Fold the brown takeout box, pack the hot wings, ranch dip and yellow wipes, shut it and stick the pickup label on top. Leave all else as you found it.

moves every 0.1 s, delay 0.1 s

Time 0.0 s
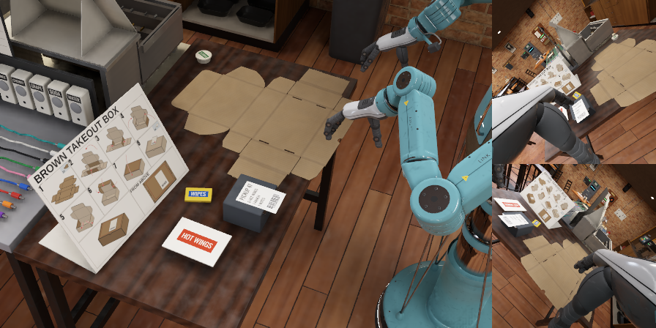C545 R599751589500600500405500532096t515488623i521606624m504606625e657720644 L570751521500600500595500469096t515512623i521394624m504394625e596724443

hold
B504499498
B513495494
B525490487
B537485481
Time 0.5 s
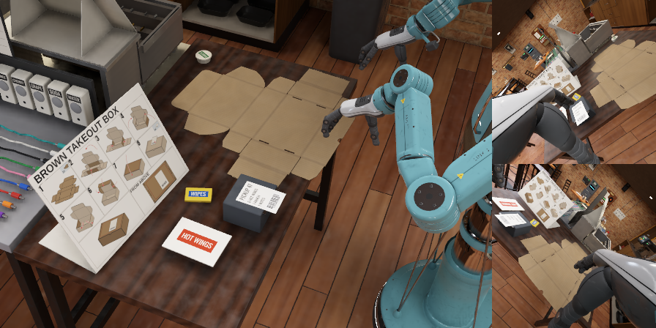C545 R597751593500600500406500533096t515488623i521606624m504606625e654720648 L566751526500600500594500467096t515512623i521394624m504394625e590724448

B547481477
B553478474
B556477472
B555478472
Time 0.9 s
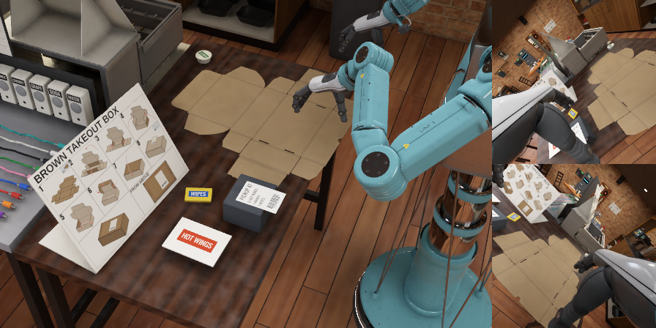C545 R583751617500600500409500541096t515488623i521606624m504606625e646720666 L547751552500600500591500459096t515512623i521394624m504394625e566724472

B552479474
B546481477
B537485482
B526490487
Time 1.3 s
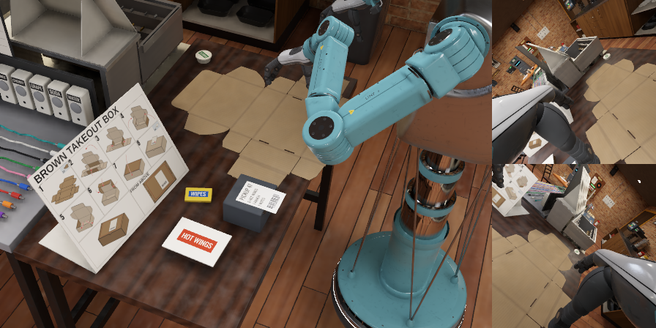C545 R573751639500600500412500547096t515488623i521606624m504606625e639720683 L532751577500600500588499453096t515512623i521394624m504394625e545724495

B513495493
hold
hold
hold
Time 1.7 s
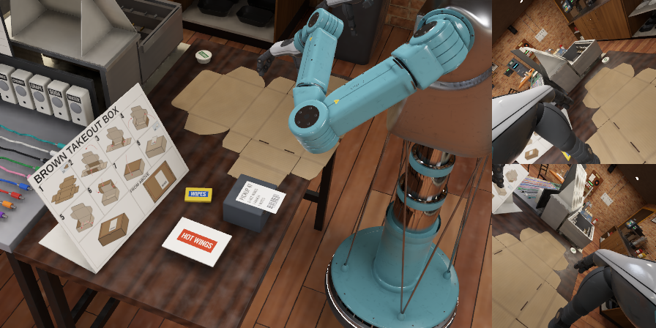C545 R572751641500600500412500548096t515488623i521606624m504606625e638720686 L531751580500600500588500452096t515512623i521394624m504394625e542724499

hold
hold
hold
hold
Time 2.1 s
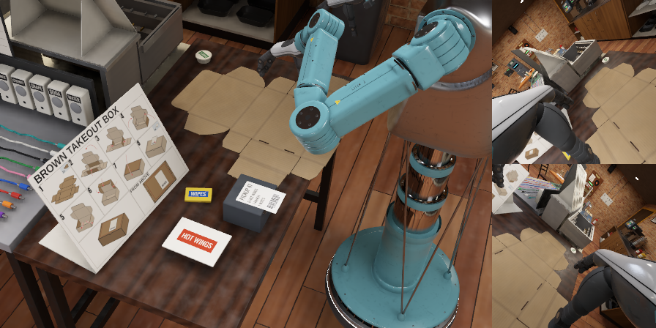C545 R572751642500600500412500548096t515488623i521606624m504606625e638720686 L530751580500600500588500452096t515512623i521394624m504394625e542724499

hold
hold
R500502500e501506498 L500502500e501505501
R500507500e502519495 L500508500e504516503
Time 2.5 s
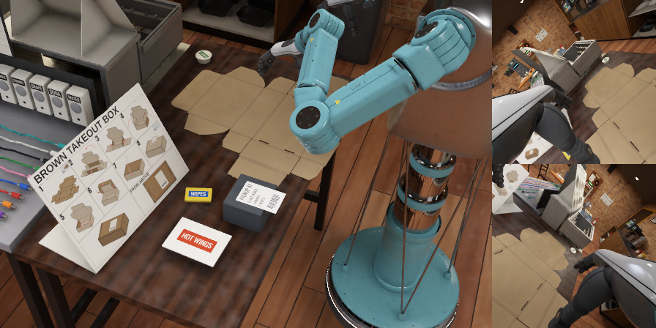C545 R572751642500600500412500548096t515488623i521606624m504606625e638720686 L530751580500600500588500452096t515512623i521394624m504394625e542724499

R500515500e502532492 L500515500e506528504
R500523500e502539491 L500522500e507535504
R499527500e503541490 L500527500e508537504
R500526500e502538491 L500526500e506534503
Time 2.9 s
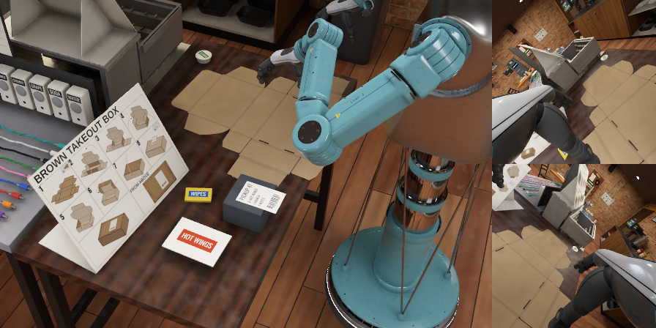C545 R572760642500600500412500548096t515488623i521606624m504606625e639736682 L530760580500600500588500452096t515512623i521394624m504394625e545738500

R500523500e501534493 L500523500e504531504
R500521500500500500500e499532494 L500521500e503529504
R500521500e499532494 L500521500e503529504
R500520500e499532494 L500520500e502529505
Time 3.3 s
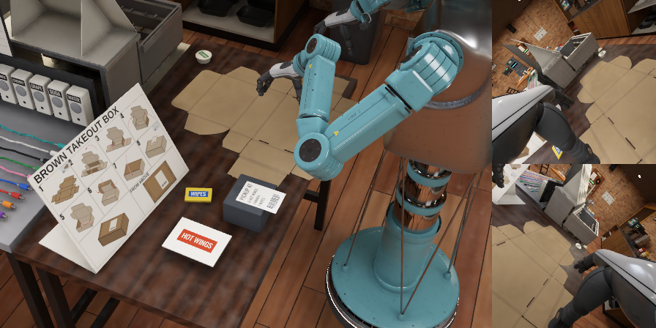C545 R572770642500600499412501548096t515488623i521606624m504606625e639750679 L530770580500600500588500452096t515512623i521394624m504394625e547751502

R500520500e499533493 L500520500e503530506
R500519500e498534491 L500519500e504531507
R500515500e495533490 L500515500e502530509
Re496525489 Le503522509
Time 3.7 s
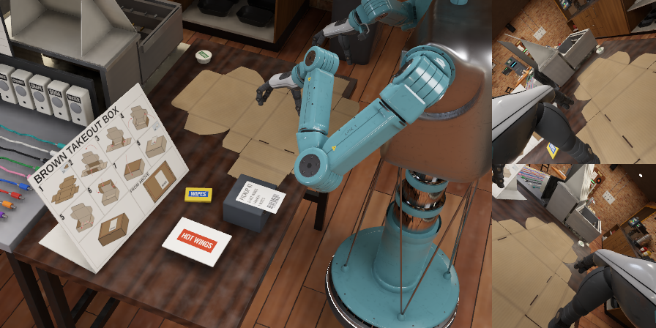C545 R572778642500600499412501548096t515488623i521606624m504606625e638765676 L530778580500600500588500452096t515512623i521394624m504394625e548764504

hold
hold
hold
hold
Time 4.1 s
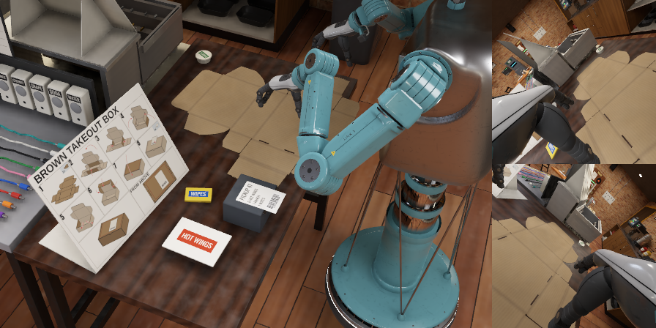C545 R572778642500600500412500548096t515488623i521606624m504606625e638767674 L531778580500600500588500452096t515512623i521394624m504394625e549766505

R502506501497487500500t500501500i500499500m500499500 L501506498501513497500t500499500i500501500m500501500
R505510502494474500500t500503501i500498501 L503510495503526494500t500496501i500502501
R507511503492469500500t500512503i500492502m500495500 L504511493504531493500t500485504i500510503m500507501
R506511503492468499500t500505501i500495501 L503511494505532493500t500495501i500505501m500505500
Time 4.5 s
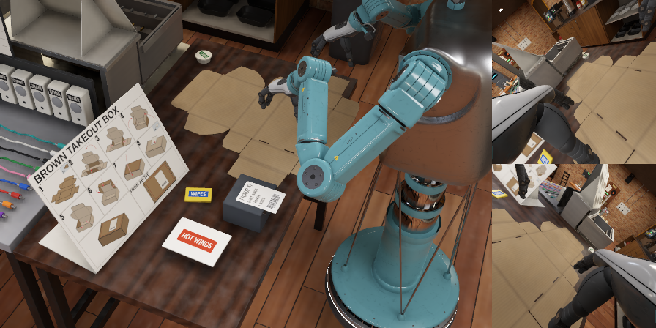C545 R573781642502600493402503520096t515492624i521602625m504605625e649764680 L532781579507600502569496428096t515507625i521398625m504396626e550763495

R506511503492467499500m500495500 L502511494505532493500m500504500
R506511503492468500500t500502500i500498500m500499500 L503510494505531493500t499500500m500499500
R506510503491468500500t500513501i500492501m500496500 L504510494504531493500t500489502i500503500m500502500
R506509504491469500500t500503500i500497500m500495500 L504510494504531493500t500499499i500496498m500504499
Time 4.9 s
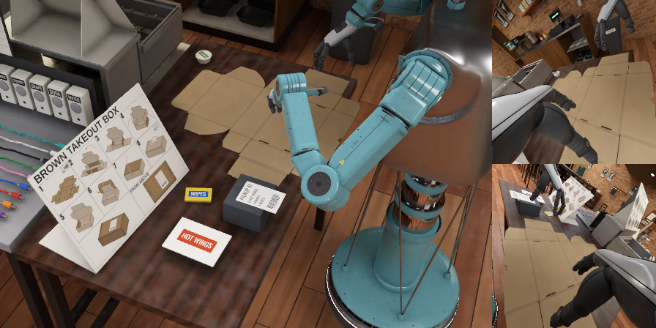C545 R577786643509598484404504472084t515499625i521596626m504600625e658757687 L534786576518598502529496404084t515501626i521406628m504399626e550758486

R505508504492471501500t500501499i500498499m500495500 L503509493505529494500i500500498m500504500
R507508503493474502500t500497499i500502499m500499500 L504508493506525495500t500504498i500500497m500505500
R509507503495483505500t500510500i500494500m500496500 L506508491506515499500t500498499m500505500e506504495
R511507504496492508500t500503500i500496500m500495500 L507507490508506502500t500495500i500499499m500505500
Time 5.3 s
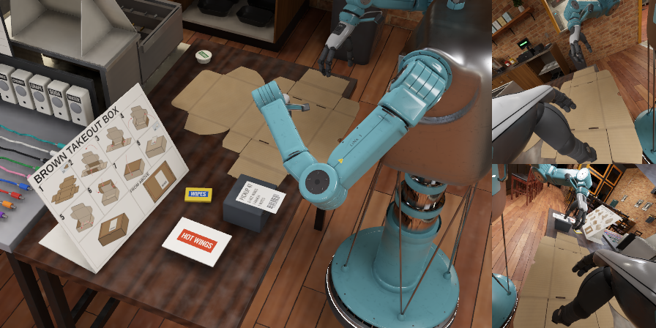C545 R579789644511597478420496440077t515502625i521593626m504595625e660755688 L536789573525597502495504400079t515501624i521408625m504406625e550758485

R513506504497496509500t500503500i500496500m500495500 L508505489509502503500t500495500i500504500m500505500
R513505504497497509500t500502500i500496500m500495500 L508505487509501504500t500495500i500506500m500505500
R513505505497497509500i500496500m500495500 L509506487509500504500t500495500i500505500m500505500
R514505505497497509500i500496500m500495500e526495497 L509505487509501503500t500495500i500505500m500505500
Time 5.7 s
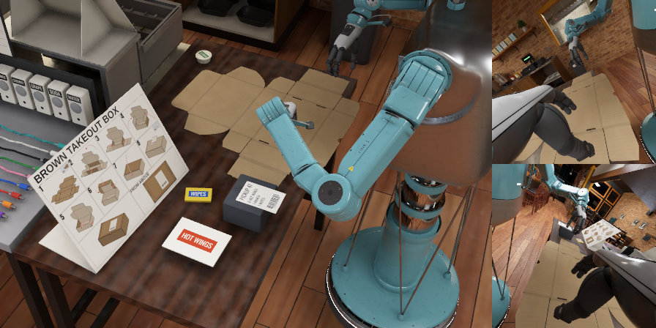C545 R584791646499597474425482436066t515507625i521587626m504589625e671753688 L539791568520597515492517402068t515495624i521413625m504412625e558757475

R515505505497497509500t500502500i500496500m500495500 L509504486509501503500t500495500i500505500m500505500
R515505505497497509500t500504500i500496500m500495500 L508505486509501503500t500495500i500505500m500505500
R514506505497497509500t500507500i500496500m500495500 L508506487509501503500t500495500i500505500m500505500
R512506505497497509500t500509500i500495500m500495500 L508506488509501503500t500495500i500505500m500505500
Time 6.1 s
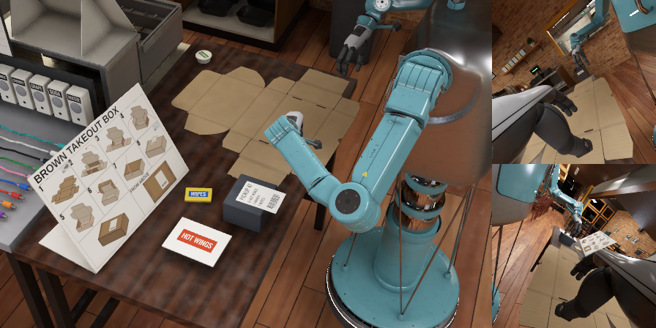C545 R590793648487594470431470434056t515511625i521582626m504582625e681750687 L542793563516595528489530405056t515489624i521419625m504418625e566753466

R511507504497497509500t500503500i500495500m500495500 L507507488509501503500t500496500i500505500m500505500
R511508504497497509500t500503499i500495500m500495500 L506508489508500503500t500494500i500505500m500505500
R510509503497497509500t500504500i500495500m500495500 L506509491509500503500t500496500i500505500m500505500
R508511503497497509500t500506500i500495500m500495500 L505510493509501503500t500494500i500505500m500505500
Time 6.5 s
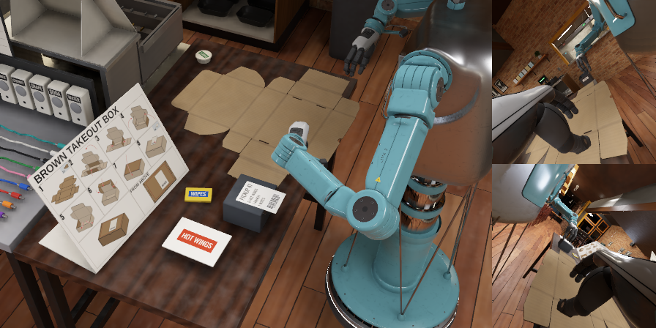C545 R595796649476590465439458433044t515517625i521576626m504576625e688751683 L545796559512591541487542410044t515483624i521425625m504424625e575754462

R504513501497497508500t500504500i500494500m500495500 L503513495508501503500t500496500i500505500m500505500
R502518500498497506500t500505500i500494500m500495500 L502518498506501503500t500494500i500505500m500505500
R500531498499498504500t500505500i500494500m500495500 L502532501t500496500i500505500m500505500
R499541496t500505500i500495500m500495500 L502541504501501500500t500496500i500504500m500505500
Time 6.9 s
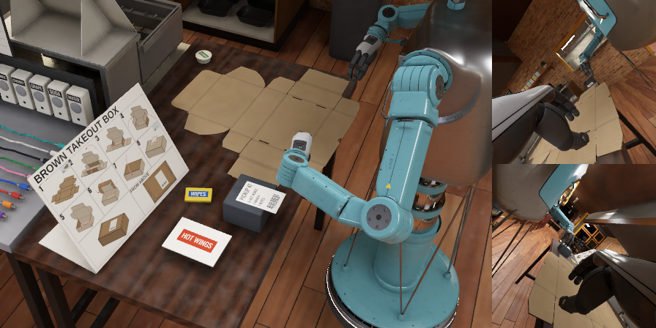C545 R596805649469586461446450432032t515523625i521569626m504570625e689758677 L546805558509587549485550415032t515477624i521431625m504430625e583761465

R498529497i500498500m500499500 L502529503t500496500
R499511499t500508498i500494498m500497499 L501511501t500498500m500501500
Rt500502500i500499500m500498500 Lt500493498i500505499m500502499
Rt500505499i500497500m500498500 Lt500498500i501500500m500501500
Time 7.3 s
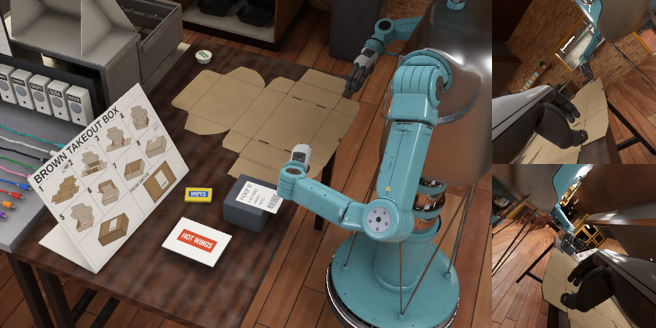C545 R595813648468586461446450432021t516529624i521564625m504566625e687762674 L547813559510587549484550415025t515473624i521435625m504434625e584765468

R500501500t500508498i500495499m500497499 L500501500t500496499i500502499m500502499
R499509501t500499500i500502500m499500500 L500508500500499500500t501492498i500505498m500503499
R499516501m500501500 L501515500t500501500i500499500m500499500
R499515500 L501516501t499503501i500497501
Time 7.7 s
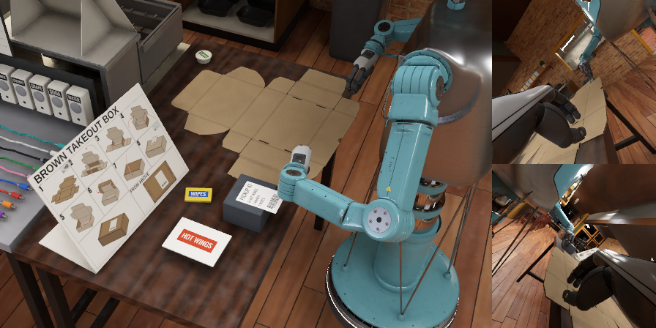C545 R595816649469586461446450432020t515530624i521565625m504565625e686764673 L547816559509587549485550415015t516467623i521438624m504436624e585766469

R499510499500499500500 L501514501
R499506499 L501511501
L501508501
L501505501
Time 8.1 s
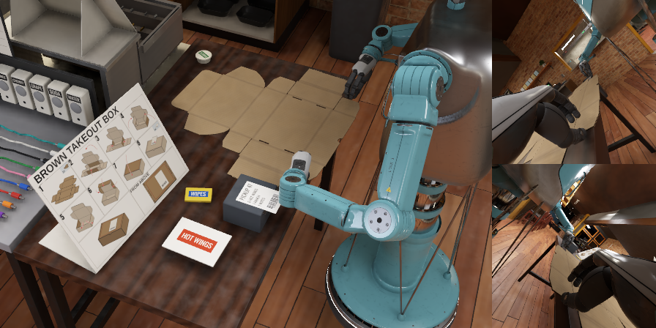C545 R595819648469586460447450432023t515528624i521566625m504566625e684766672 L547820559509587549485550415021t515470623i521434625m504434625e586768471

Lt500503501
Lt500505501
Lt500506502
R499500499 Lt500507502
R497502496 L502502505
R495503493 L504501508t500508502
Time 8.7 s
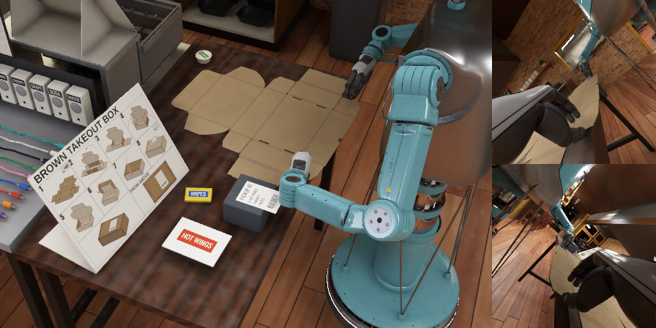C545 R594819647469586460447450432023t515528624i521566625m504566625e684766672 L547820560509587549485550415021t515469624i521434625m504434625e586768472

R495503492 L505501509t500508501
R496501493 L505502508t501508501
R498500494 L504502506
R498499495 L503500505t502503501
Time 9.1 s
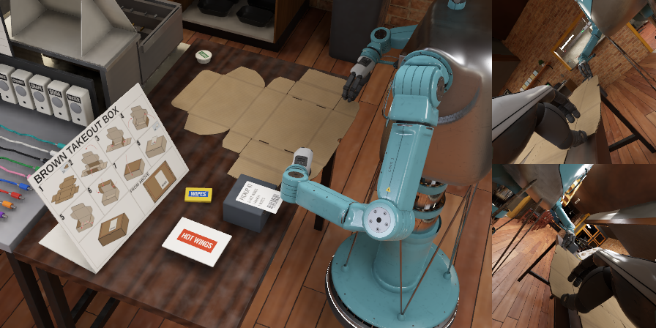C545 R593819645469587461447450432026t515525624i521566625m504566625e683767671 L548819562508587549485549414028t513477625i521434625m504434625e585769472

R499496496 L503497503t503501501
R499492497t501505500e502495505 L503493503t504498501
R499486497t501507499 L502487503t504495500
R498483495t501508499 L502483504t504492499
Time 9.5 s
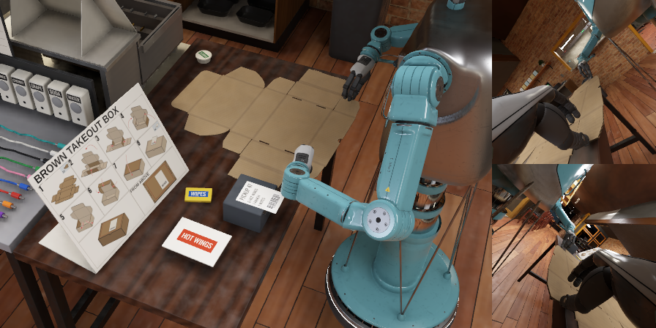C545 R592816645469587461447450432029t514522625i521566625m504566625e684765673 L549816563509587549485549414033t514482626i521434625m504434625e585768471

R497482493t501509499 L504482506t503489499e495493494
R496483491t502510498 L505482509t503488498
R496486491t502512498 L505486509t504485498
R498491494499500500500t502513498 L504490506t504483497
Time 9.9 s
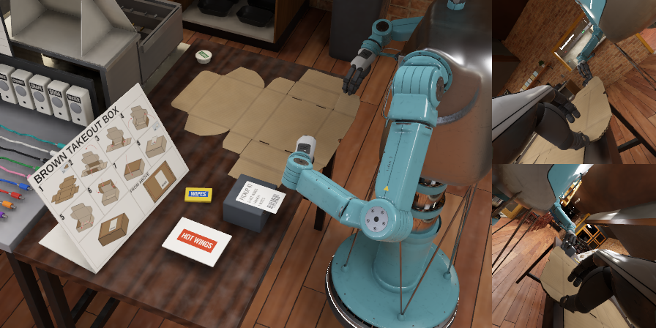C545 R591809642469587462446451431028t514523625i521566625m504566625e685762675 L550809565508587548484549414033t514482626i521434625m504434625e583765468

R501496502t502513498 L500495499t504482497
R505501509 L496500492t504483496
R508512515 L493511486
R509520517t500496500 L492520484t498503501
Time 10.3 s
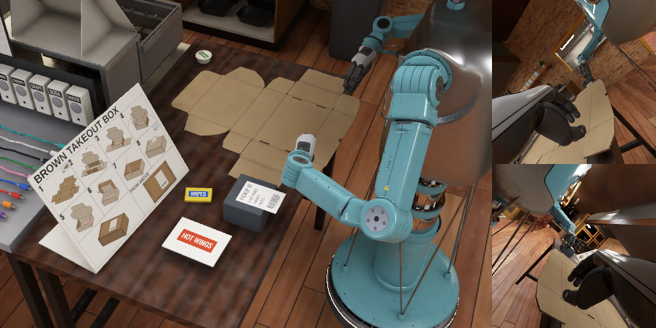C545 R593810646469587461446450432016t516535623i521566625m504566625e686762676 L548809562509587549485550415015t518464622i521434625m504434625e583764468

R506516510t499493501 L495516489t497508502
Rt499493501 L498506496
hold
hold
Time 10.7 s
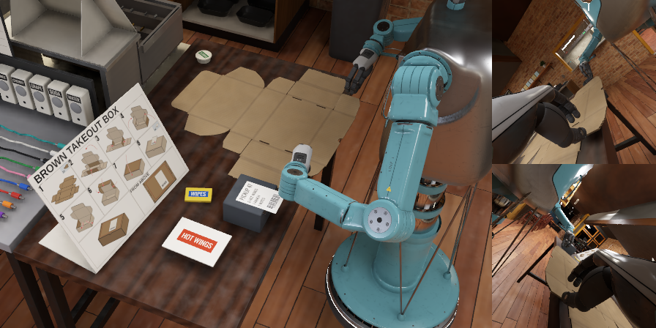C545 R594814648469587461447450432023t515528624i521566625m504566625e686763674 L547813559509587549485550415022t515471624i521434625m504434625e585765468

R498507499503500498500t500495500i500504500m500504500 L500508502496499501500t500505500i500496500m500496500
R495513497506499496500 L501515505493499501500
R494511494 L503512507495499501500
R495505492502500499500 L504505508
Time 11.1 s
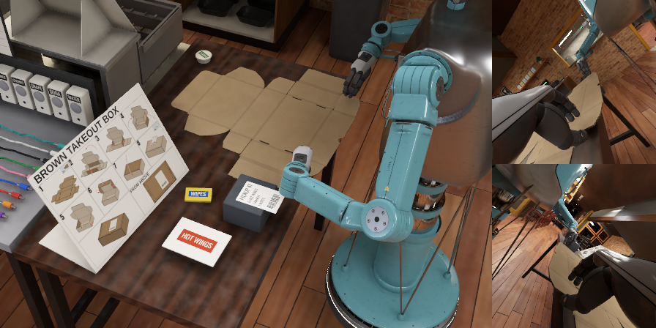C545 R593817647473590465446455429031t515524624i521570625m504570625e683764675 L547818561507590544485544412030t515476624i521431625m504430625e583766469

R497501492 L505501508499500500500
R497498493 L504499507
R496493493 L503493506
R497488494t501502500 L503487506
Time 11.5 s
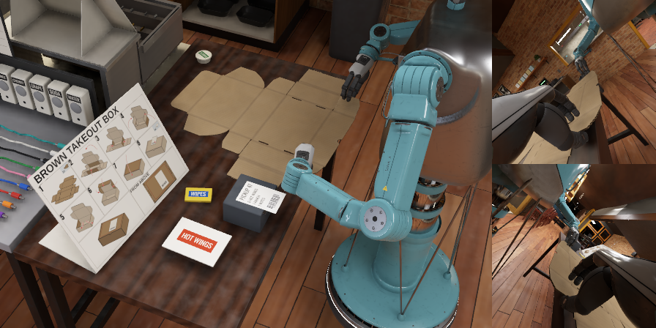C545 R591817644473590466445456429033t515522624i521570625m504570625e683764674 L549817564507590543485543411032t515477624i521430625m504430625e583766470

R497485492 L504484507
R495484490 L505483510501500500500
R493485487498500501500 L507484514502500500500t501498500
R492486484497500502500t500503500 L509485517503500500500
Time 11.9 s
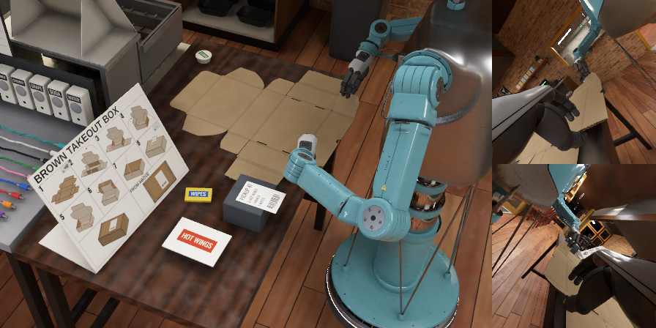C545 R589810640472589465445455429033t515522624i521570625m504570625e682763676 L551810568507590544485544412033t515477624i521430625m504430625e582765469

R490488480 L510487520503500499500
R489491478 L511490521
R488495477499500500500 L512495523
R487498476e487509496 L513499525t501497500
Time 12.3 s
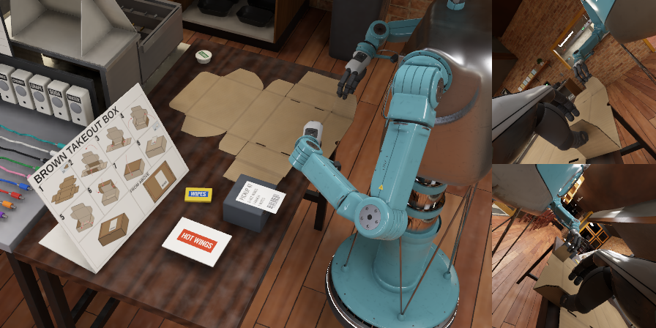C545 R585806631471588463446453430031t515524625i521570625m504570625e679766674 L556806577508589546486547413032t515477624i521430625m504430625e581768473

R487503475 L512503525
R487508476 L512507524
R489513478 L512512522
R491516480 L511516520t500499500
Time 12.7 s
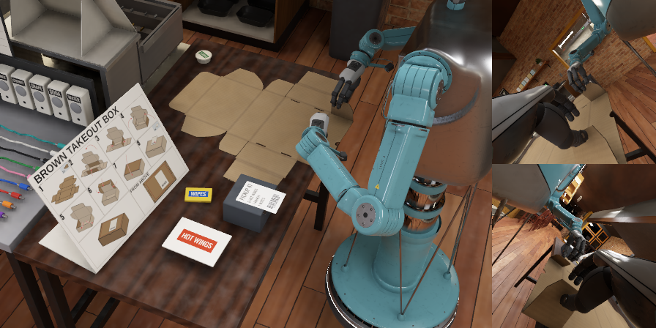C545 R579809621471588463446453430030t515525624i521570625m504570625e673771670 L562809587508588546486547413030t516475624i521430625m504430625e582774481

R493517484t501500500 L508518515
R494517489 L506517511t500500501
R496515493 L504514507t500501500
R498511495t501499500 L502511504
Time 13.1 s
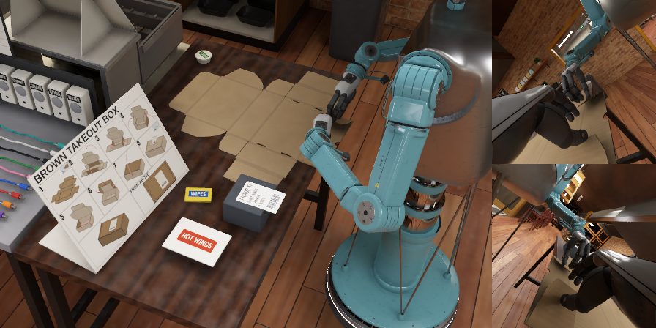C545 R577816615471588463446453430030t515525624i521570625m504570625e670775666 L565816593508588546486547413030t516474625i521430625m504430625e584778486

R499506497 L500506502
Rt500499500 L500503501t499503500
hold
R500500501t500502500i500498500m500498500 L500500499t499501500i500502500m500502500
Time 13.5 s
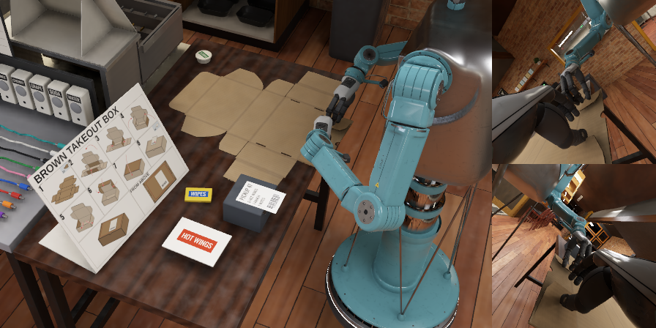C545 R576817615471588463446453430030t516525624i521570625m504570625e669776665 L565817593508588546486547413028t516473624i521430625m504430625e584778487

R502493503499500501500t500503500m500499500 L499493496501500500500t500499500i500501500m499500500
R504485506498500502500t500510498i500494499m500497500 L498485492503500500500t500492498i500505499m500502499
R507477511498500502500t501517495i500489497m500494498 L496477488503500500500t501484496i500510498m500505499
R509472516t502522492i499485495m500492497 L493472483t502477492i500515496m500508498
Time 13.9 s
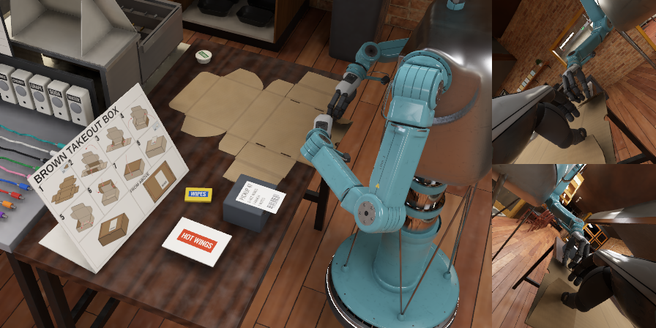C545 R578811617469587461447451431016t516534622i521564624m504567624e672774668 L564811590508587549486549414017t516466622i521436624m504432624e584776483

R512471522t501515495i499490497m500494498 L489471478i499512496m500507498
R514472527t499486504i500508503m500502502 L486472473t499514504i500493502m500499501
R515476530t498482506 L484475470m500496502
R515480529m500504502 L485480470
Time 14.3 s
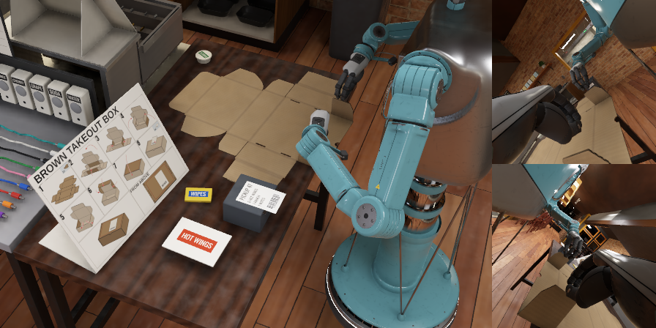C545 R584800628469587461447451431015t516534623i520564625m504564625e679765676 L558799579508587549486549414014t516465623i521437624m504436624e579767472

R509488519 L490489481
R503496507
hold
hold
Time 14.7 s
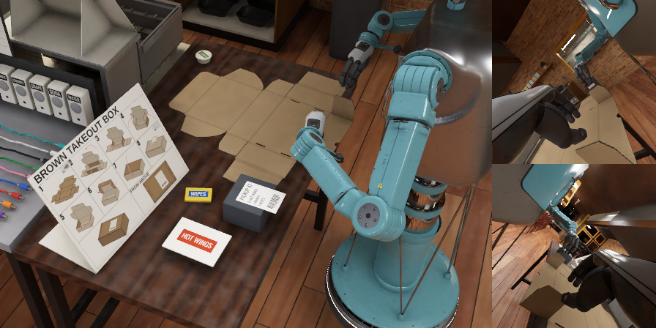C545 R586796633469587461447450431023t515528624i521566625m504566625e682761678 L555797575508587549486549414023t515472624i521434625m504434625e579763468

hold
R484509512506505499500 L473509496500503500500
R467517524511510497500 L445517494500505500500
R456518532509511495500 L432518498
R454515536505509494500 L434516504
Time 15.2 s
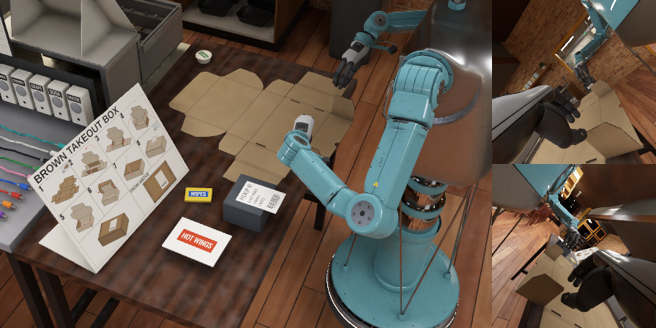C545 R577801640469591472439459432023t515528624i521566625m504566625e673764679 L541801573510587549482550415023t515472624i521434625m504434625e570767477

R452513540500509496500 L435514511500493500500
R448512544496510499500 L435512517500484500500
R448511545493511505500 L435512519499480500500
R451511545492511510500 L438512519499480501500
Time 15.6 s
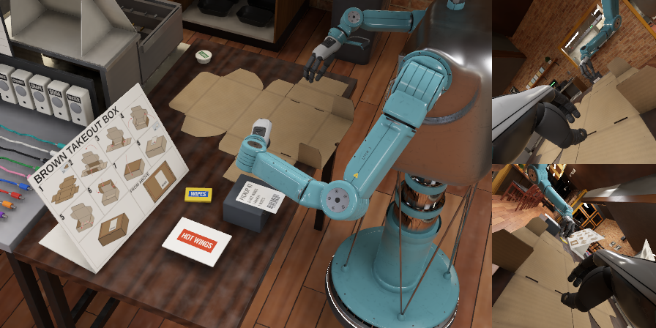C545 R556807658469592474429460442023t515528624i521566625m504566625e654768677 L512807579505586550494551414023t515472624i521434625m504434625e560771493

R459516541495509509500 L444516515499485501500
R469518533499506504500 L454518510499490501500
R482512519501504501500 L473513505
R494504507
